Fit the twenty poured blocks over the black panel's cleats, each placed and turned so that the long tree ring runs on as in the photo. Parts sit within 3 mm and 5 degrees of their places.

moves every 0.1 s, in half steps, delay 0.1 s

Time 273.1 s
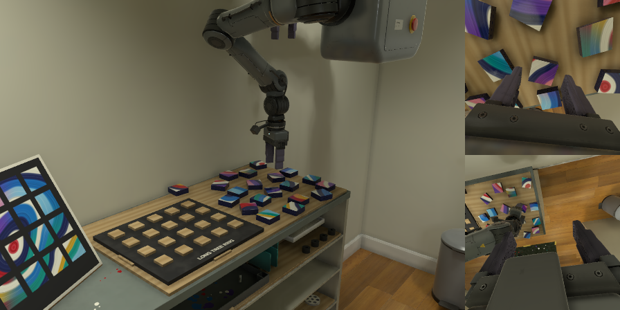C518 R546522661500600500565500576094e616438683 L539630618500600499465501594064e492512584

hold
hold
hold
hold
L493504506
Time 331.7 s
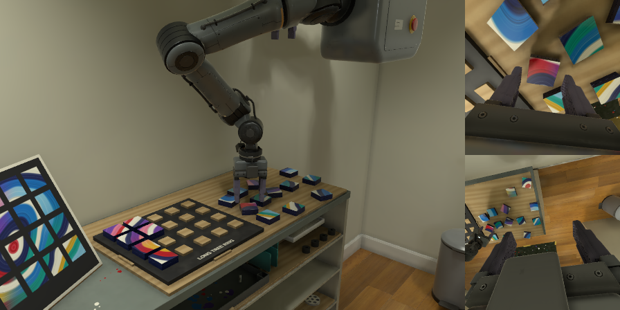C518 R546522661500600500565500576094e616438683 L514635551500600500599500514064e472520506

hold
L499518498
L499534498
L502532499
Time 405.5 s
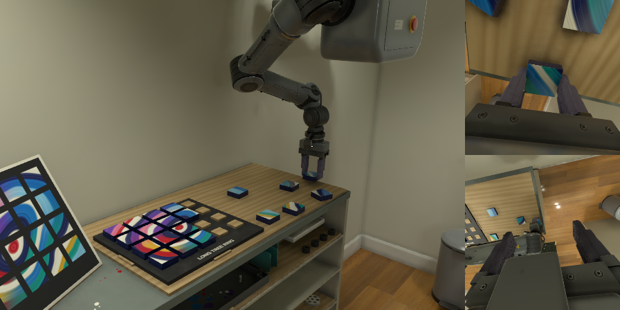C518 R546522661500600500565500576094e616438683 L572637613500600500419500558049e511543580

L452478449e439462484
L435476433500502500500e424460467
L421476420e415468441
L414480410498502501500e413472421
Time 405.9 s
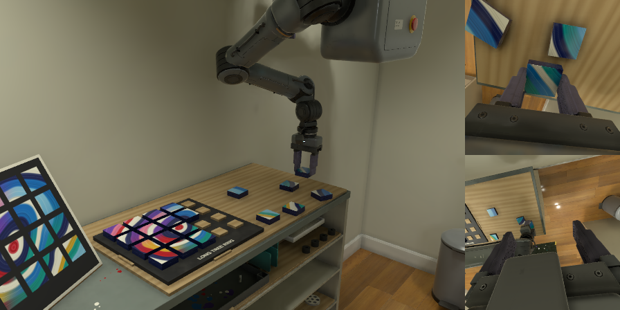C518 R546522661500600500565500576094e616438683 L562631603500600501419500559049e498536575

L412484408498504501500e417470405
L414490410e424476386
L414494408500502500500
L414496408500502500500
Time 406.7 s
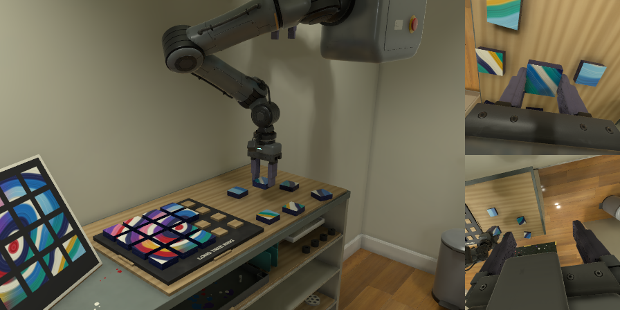C518 R546522661500600500565500576094e616438683 L526626565500600500422500562049e470521523

L414504410e524460343
L412506408500502500500e539462358
L411508407500504500500e542456382
L412510410501504502500e540458408
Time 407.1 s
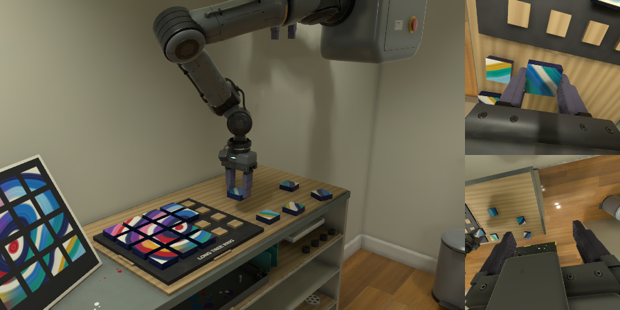C518 R546522660500600500565500576094e616439683 L504628543500600500422501563049e474511490

L420510416
L430508428500502500500
L447504446500502500500
L467502466
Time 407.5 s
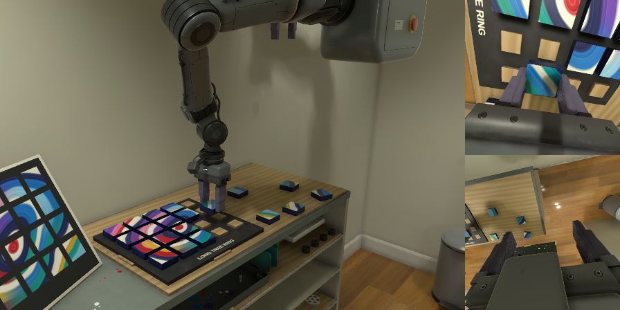C518 R546522660500600500565500576094e616438683 L488629526500600500423500564049e482504474

L485502483
hold
hold
hold
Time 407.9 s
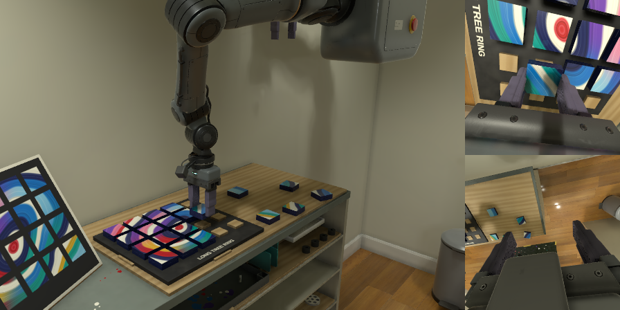C518 R546522661500600500565500576094e616438683 L482630520500600500424500565049e484502471

hold
L500520500500502500500
L499538498
L500536500
L500526500
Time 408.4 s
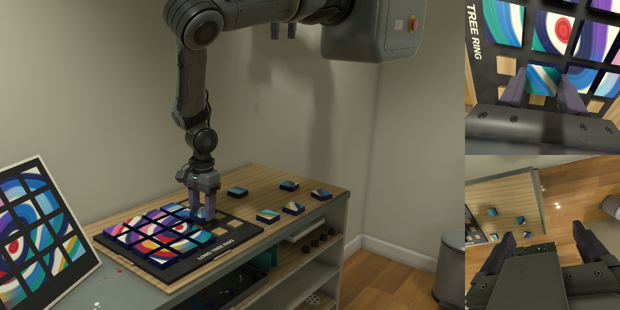C518 R546522661500600500565500576094e616438683 L482633519500600500425500566049e482504473

L500518500
L500512500
hold
hold
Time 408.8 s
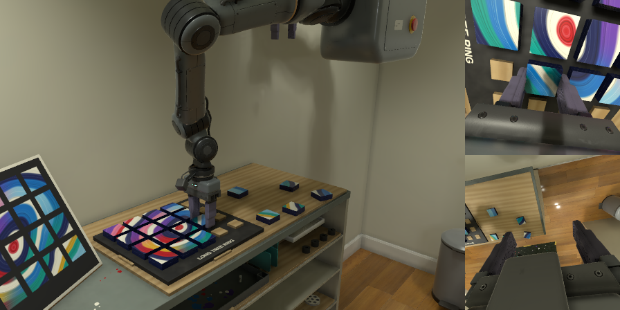C518 R546522661500600500565500576094e616438683 L482639520500600500424500566049e481507476

L499502498
hold
L500500500500500500510
L500500500500500500505
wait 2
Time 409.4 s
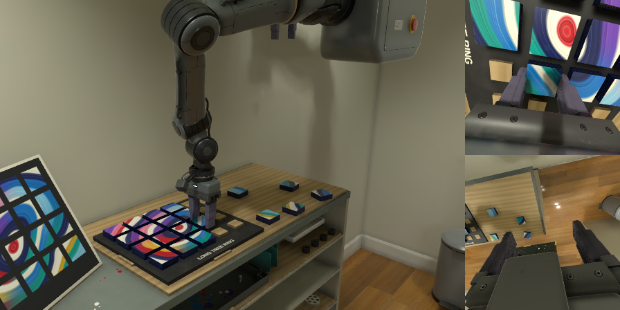C518 R546522661500600500565500576094e616438683 L482639520500600500424500566049e481507476

L500498500
L500490500
L500478500
L500468500
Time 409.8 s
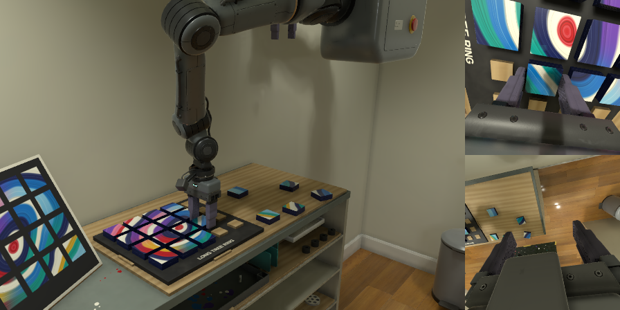C518 R546522661500600500565500576094e616438683 L482638520500600500424500566054e481506476

L502464501500502500510
L519474509500512500500
L538488518500526500500
L565494532500542500500
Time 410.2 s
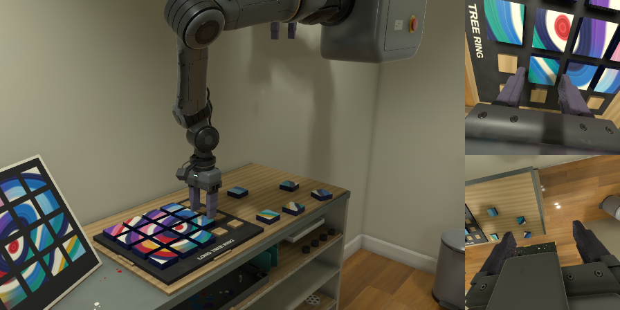C518 R546522660500600500565500576094e616438683 L483631520500600500427500568054e484503472

L584494541500554500500
L599494549500564500500
L608496553500572500500
L615502555500576500500
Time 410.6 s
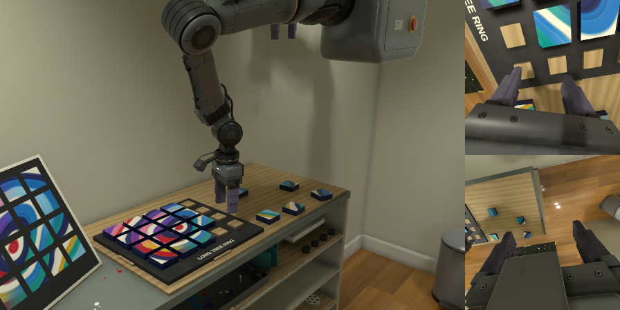C518 R546522660500600500565500576094e616438683 L501630529500600500459499591064e481507477

L615506555498574501500e475572588
L613510555500574500500
L611514556499574498500
L603516550499568498500
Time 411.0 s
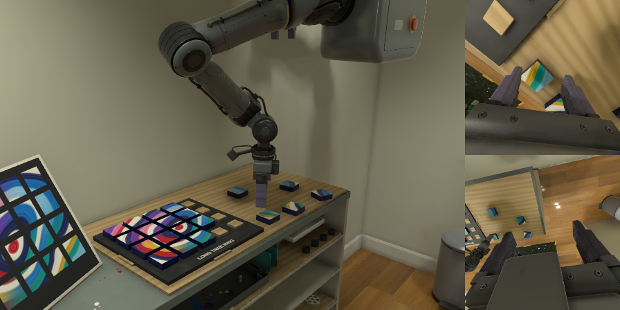C518 R546522661500600500565500576094e616438683 L526631541500600500516500599064e476522495

L592518545500558500500
L567514531500544500500
L544508523500528500500
L519504509500514500500
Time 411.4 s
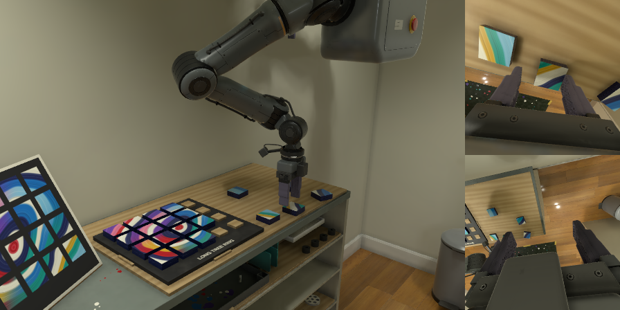C518 R546522661500600500565500576094e616438683 L546634551500600500558500582064e479538520

hold
hold
hold
L498518501
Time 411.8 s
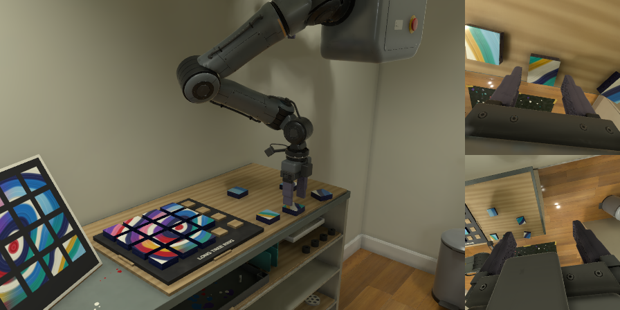C518 R546522660500600500565500576094e616438683 L549635552500600500563500578064e480541523

L498536499
L498534499e504504505
L500522500
L500512500500500500500
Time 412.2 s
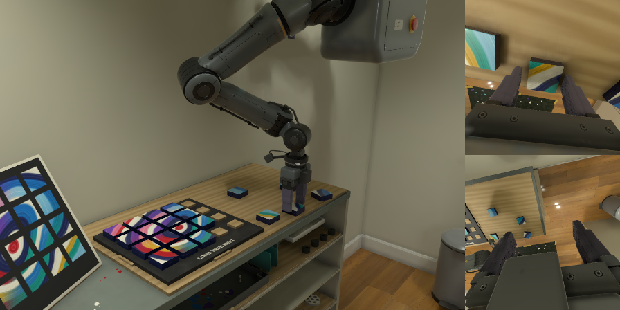C518 R546522660500600500565500576094e616438683 L548641552500600500563500578064e481541524

hold
hold
L501498502500500500476
hold
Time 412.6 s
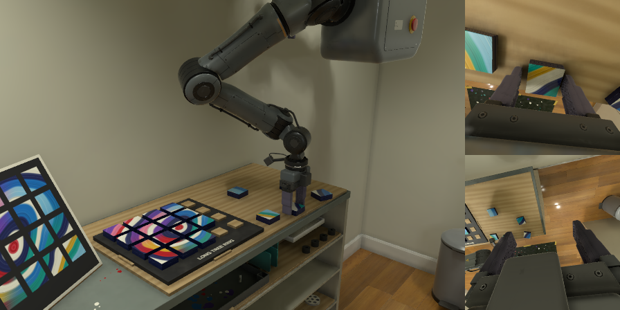C518 R546522661500600500565500576094e616438683 L548642552500600500563500578064e481542524

L500500500
hold
hold
hold
